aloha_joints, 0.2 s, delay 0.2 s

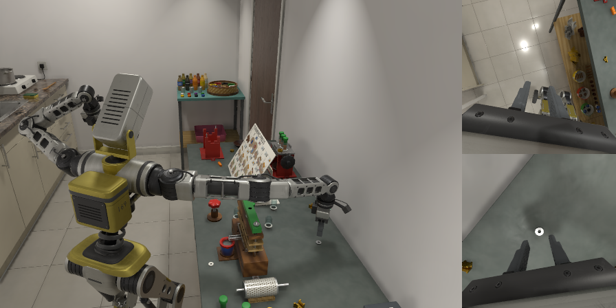R joints 99 80 -116 35 -75 82 -136, 303 -733 68, 0 0 -100, -100 2 0, 39. L joints 128 72 -76 128 -63 111 -117, 295 270 332, 30 0 -95, 0 -100 0, 35. Torso joints 356. Base. Camera -834 -742 911, 85 30 -43, 34 -94 2
[2.239, 1.250, -1.332, 2.240, -1.094, 1.937, -2.043, 0.31, 1.737, 1.394, -2.029, 0.607, -1.310, 1.430, -2.367, 0.36, 0.356, 0.000, 0.000, 0.000]

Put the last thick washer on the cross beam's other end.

[2.239, 1.250, -1.332, 2.240, -1.094, 1.937, -2.043, 0.31, 1.556, 1.350, -2.029, 0.534, -1.158, 1.336, -2.419, 0.36, 0.356, 0.000, 0.000, 0.000]
